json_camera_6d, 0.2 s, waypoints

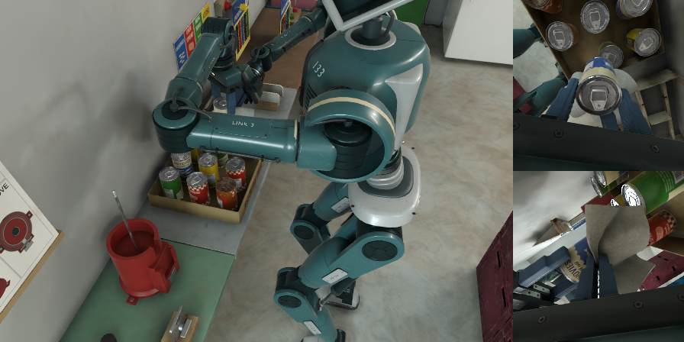R -66 -175 1180, -39 78 -49, 39 62 68, 4. L -86 -175 1127, 2 71 71, -62 -55 56, 53. Base. Camera 1692, -3 -70 -71
{"right": {"position": [-0.066, -0.175, 1.180], "rotation": [-0.834, -0.077, 0.546, 0.387, 0.623, 0.680], "gripper": 0.004}, "left": {"position": [-0.086, -0.175, 1.127], "rotation": [-0.786, 0.448, -0.427, -0.619, -0.548, 0.563], "gripper": 0.053}, "base": [0.000, 0.000, 0.000]}

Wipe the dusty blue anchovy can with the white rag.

{"right": {"position": [-0.067, -0.174, 1.179], "rotation": [-0.835, -0.077, 0.545, 0.386, 0.624, 0.679], "gripper": 0.000}, "left": {"position": [-0.085, -0.166, 1.136], "rotation": [-0.860, 0.373, -0.350, -0.511, -0.603, 0.613], "gripper": 0.042}, "base": [0.000, 0.000, 0.000]}
